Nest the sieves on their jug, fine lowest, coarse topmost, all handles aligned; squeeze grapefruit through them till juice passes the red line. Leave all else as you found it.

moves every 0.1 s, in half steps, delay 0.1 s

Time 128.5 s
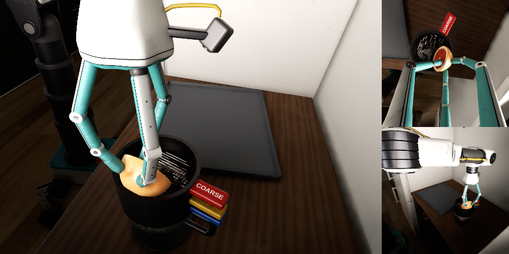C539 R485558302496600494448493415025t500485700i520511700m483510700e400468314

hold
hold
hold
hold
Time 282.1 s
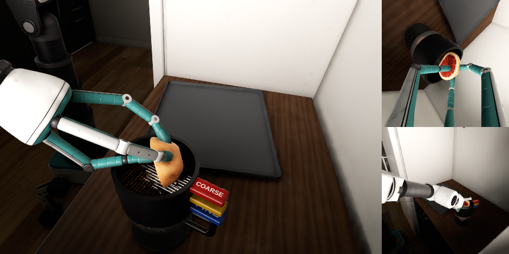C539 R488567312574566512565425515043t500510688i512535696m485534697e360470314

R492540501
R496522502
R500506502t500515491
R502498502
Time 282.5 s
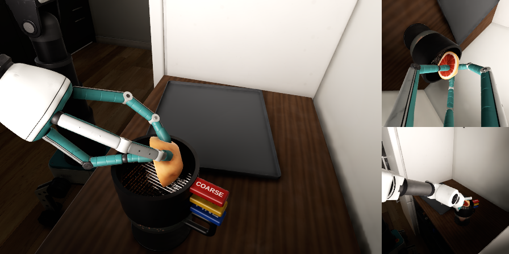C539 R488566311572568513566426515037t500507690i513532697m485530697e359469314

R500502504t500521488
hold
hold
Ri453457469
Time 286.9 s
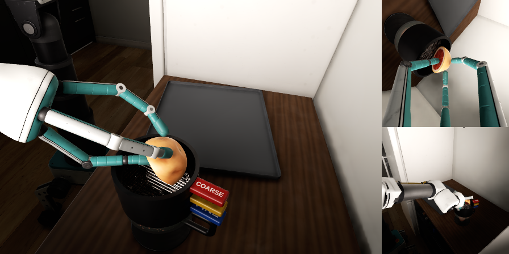C539 R491559311584552516551415510037t500475699i521512699m478513700e351475316

hold
hold
R501496508
hold
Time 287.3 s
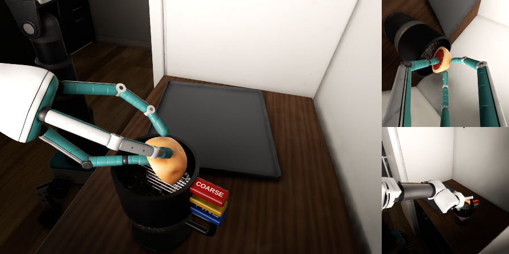C539 R491559311584552516551415510036t500475699i521512699m478513700e351475316

hold
hold
hold
R492496503
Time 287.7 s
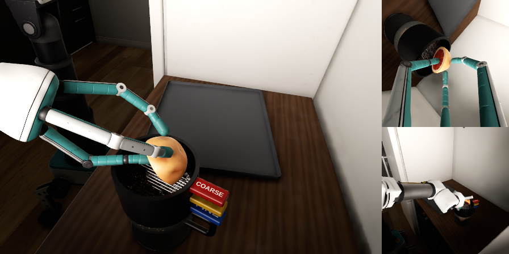C539 R491559311584552516551415510036t500475699i521512699m478513700e352474316

R482496502
R472494499500500504500
R466492500499500510500
R464492498496500518500
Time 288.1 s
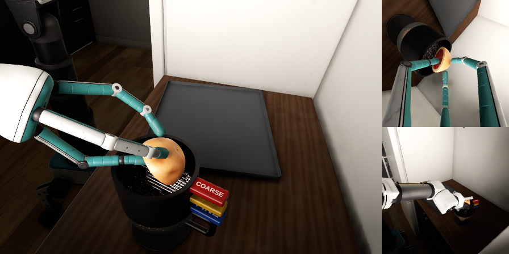C539 R489559311584553516552415510036t500475700i521512699m478513700e349475316

R462492497495500522500
R460492497495500526500
R458490497495500526500
R454484496496500520500
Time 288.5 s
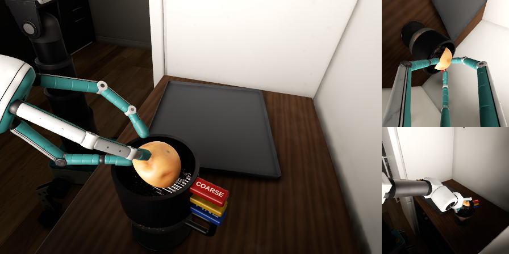C539 R483559310578561515560421512036t500475700i521512699m478513700e348469318

R450478500496500514500
R443470521493500505500
R441466539490500503500t500497500i502502500m498501500
R448478544486500500500t500492500i507504500m493504500
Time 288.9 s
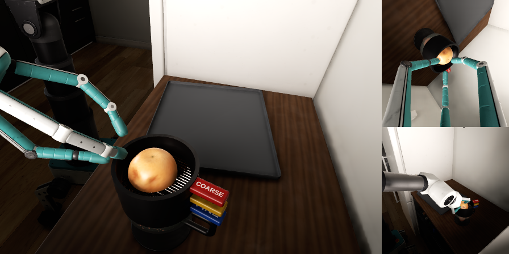C539 R475556309572568514567427514036t500476699i521512699m478513700e343463321

R462492544484496500500t500487500i512507500m489506500e495440524
R474506535484494498500t500487500i512507500m488507500e490476513
R480512536484494498500e473520507
R482514536482494496500e453552504
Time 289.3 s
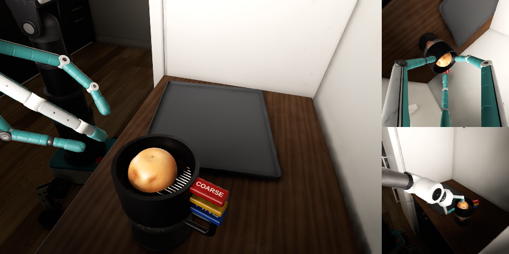C539 R467554315571570509567429520062t500462700i532519700m468519700e341452326

R481514540482494496500e447570506
R482528536476492497500e447588504
R478550530468492498500e445614505
R477574525460490499500e453626504
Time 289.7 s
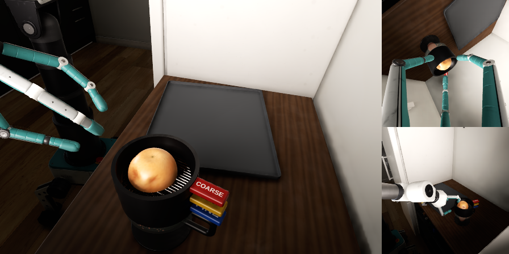C539 R464557319572569504565430529070t500459699i536521699m464521700e332462327

R475592523452488498500e461638509
R471610523443486501500e466648516
R473614523441484501500
R479604522449486502500
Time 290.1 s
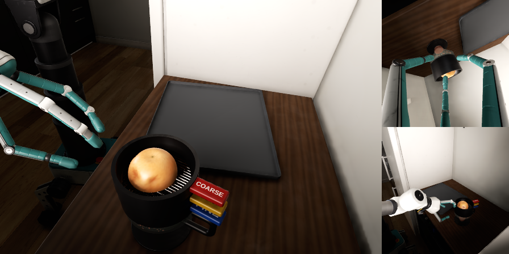C539 R460570321573568491563439548070t500459699i536521699m464521700e324484329

R488584517461490503500e501578506
R493572511469492504500e544506469
R497570508475494503500e588454436
R501578506479494504500e623434418
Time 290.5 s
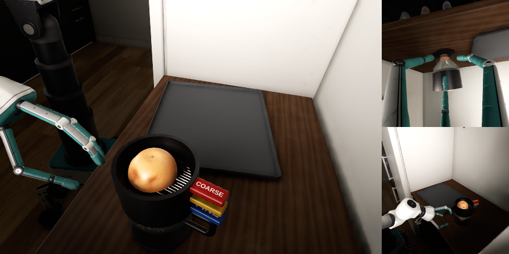C539 R457585322573565479560454565070t500459699i536521699m464521700e323500331

R507576507486494502500e634448423
R509564505e614468443
R509544505e577484465
Re542496483
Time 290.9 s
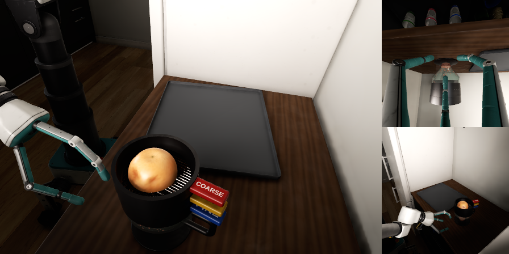C539 R458597322572564474559462571070t500459699i536521699m464521700e342490319

hold
hold
hold
hold
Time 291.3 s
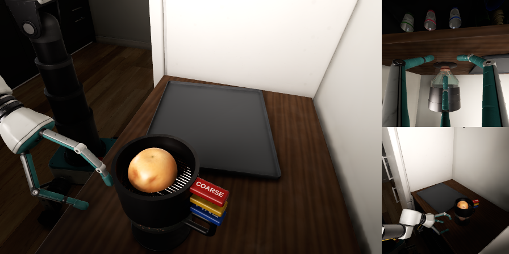C539 R458600323572564475559462571070t500459699i536521699m464521700e347490316

hold
hold
R500498500
hold
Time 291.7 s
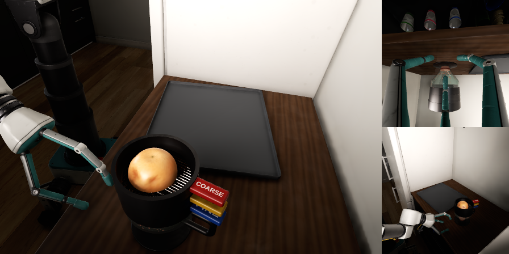C539 R458600323572564475559462571070t500459699i536521699m464521700e347490316

hold
hold
hold
R496488503e490494503
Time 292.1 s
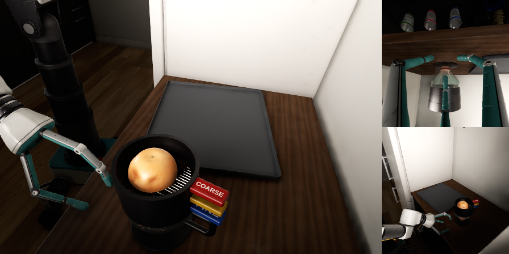C539 R458600322572564475559462571070t500459699i536521699m464521700e347490316

R489476505t500497500i502501500m498501500e483482504
R479458510t500492500i507504500m493504500
R470442513t500487500i512507500m489507500e468448514
R464430516t500484500i514508500m486508500e464432518
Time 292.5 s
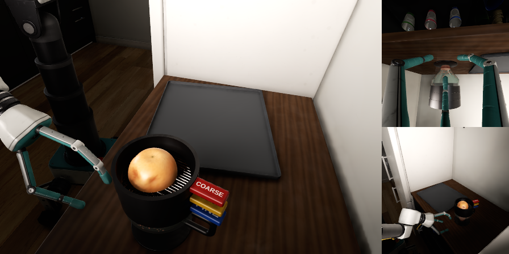C539 R457597323572564475559462571076t500455700i538522700m461522700e345488317

R460420517t500483500i515508500m485508500e463416522
R460418517t500484500i514508500m486508500e452422530
R462422516e447432536
R470436513e450452534
